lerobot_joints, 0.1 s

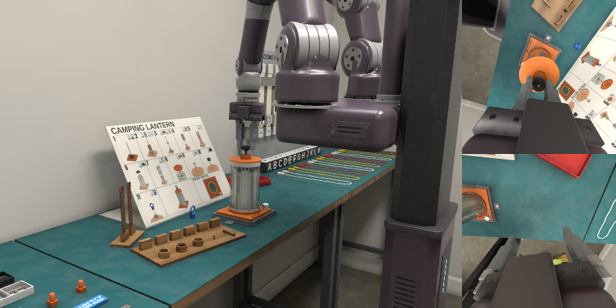R joints 21 15 35 112 -1 18 -36, 338 -299 218, -1 0 -100, 27 -96 0, 94. L joints -40 23 34 97 -1 26 146, 344 -45 214, 1 0 -100, 96 27 1, 27. Torso joints 818. Base. Camera -304 978 407, 56 -81 -18, -82 -57 2
{"right_j1.pos": 21.3, "right_j2.pos": 15.0, "right_j3.pos": 35.2, "right_j4.pos": 112.4, "right_j5.pos": -0.5, "right_j6.pos": 17.8, "right_j7.pos": -36.3, "right_grip.pos": 100, "left_j1.pos": -39.7, "left_j2.pos": 22.9, "left_j3.pos": 34.1, "left_j4.pos": 96.6, "left_j5.pos": -0.9, "left_j6.pos": 26.2, "left_j7.pos": 146.2, "left_grip.pos": 28, "t1.pos": 818.1, "forward.pos": 0.0, "left.pos": 0.0, "turn_left.pos": 0.0}

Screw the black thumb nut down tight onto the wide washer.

{"right_j1.pos": 21.3, "right_j2.pos": 15.0, "right_j3.pos": 35.1, "right_j4.pos": 112.4, "right_j5.pos": -0.5, "right_j6.pos": 17.8, "right_j7.pos": -36.4, "right_grip.pos": 100, "left_j1.pos": -39.7, "left_j2.pos": 23.6, "left_j3.pos": 34.4, "left_j4.pos": 96.2, "left_j5.pos": -0.9, "left_j6.pos": 25.4, "left_j7.pos": 146.2, "left_grip.pos": 18, "t1.pos": 818.1, "forward.pos": -0.1, "left.pos": -0.2, "turn_left.pos": 0.0}
